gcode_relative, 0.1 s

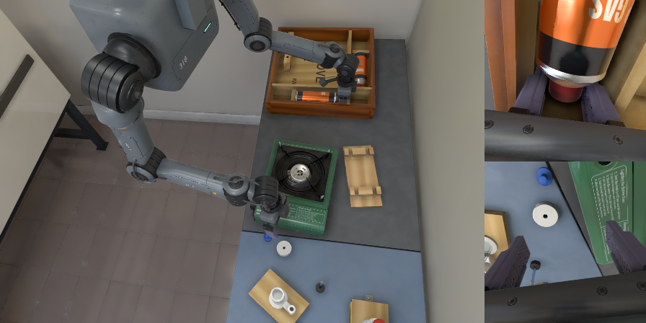R 383 -212 147, 16 0 -99, 0 100 0, 94. L 413 417 34, 0 0 -100, -26 97 0, 43. Base. Camera 576 -583 1262, -31 41 -86, 90 41 -13

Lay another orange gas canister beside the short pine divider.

T2 G91 G1 X0.2 Y0.1 Z8.0
